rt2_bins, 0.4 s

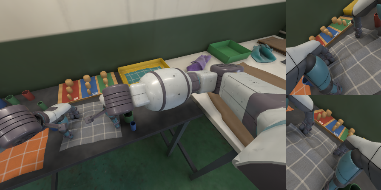R 576 -85 20, 1 0 -100, 100 -5 1, 111, tips 21 -9 153, 29 120 156, 6 127 154. L 614 88 20, 0 -1 -100, -92 39 0, 78, tips 21 -10 154, 30 -109 155, 6 -107 154. Head -32 49. Camera 219 -41 530, 56 -35 -75, -52 -85 0

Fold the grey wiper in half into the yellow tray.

0 127 128 128 128 128 128 16 128 128 128 129 128 128 128 127 128 127 129 128 128 128 128 65 128 128 128 128 128 128 128 126 127 128 128
